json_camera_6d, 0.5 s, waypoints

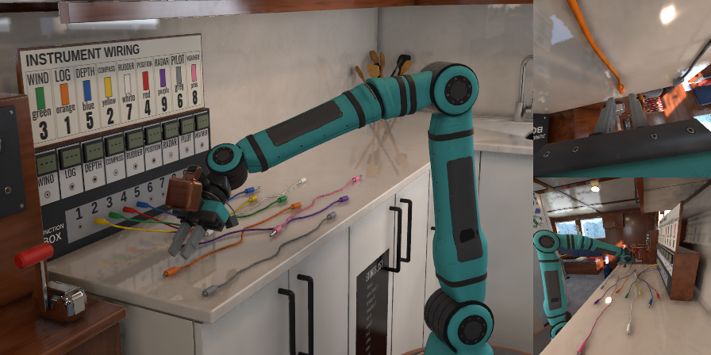R -180 153 1418, -41 79 -45, 83 12 -54, 23. Camera 541, -2 -97 -25
{"arm": {"position": [-0.180, 0.153, 1.418], "rotation": [0.376, 0.601, 0.706, 0.831, 0.119, -0.544], "gripper": 0.023}}

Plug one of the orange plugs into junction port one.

{"arm": {"position": [-0.191, 0.184, 1.406], "rotation": [0.381, 0.602, 0.701, 0.824, 0.124, -0.553], "gripper": 0.023}}
